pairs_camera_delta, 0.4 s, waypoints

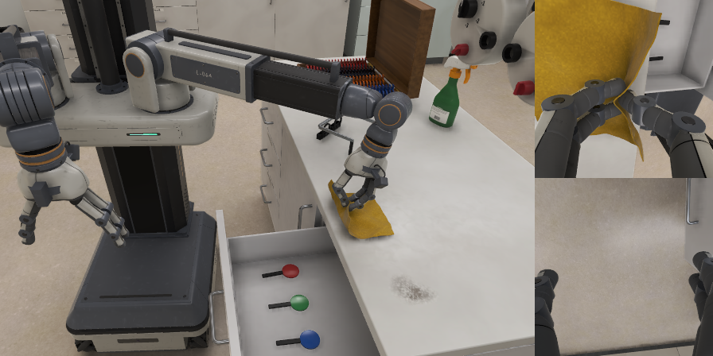R -313 94 645, -1 80 60, 100 -1 4, 126, tips 0 -75 146, 12 74 147, -12 74 147. L 186 57 925, -26 78 56, -95 -12 -29, 0, tips 0 4 141, 12 -7 144, -12 -6 144. Camera 859, 1 -80 -60

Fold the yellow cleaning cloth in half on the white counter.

R: position x=+0 y=+0 z=+0 | L: position x=+45 y=-1 z=+5 rotation rx=-0.8 ry=-2.6 rz=+1.9 thumb thumb_x=+0 thumb_y=-20 thumb_z=-12 index index_x=+0 index_y=+18 index_z=-9 middle middle_x=+0 middle_y=+19 middle_z=-10
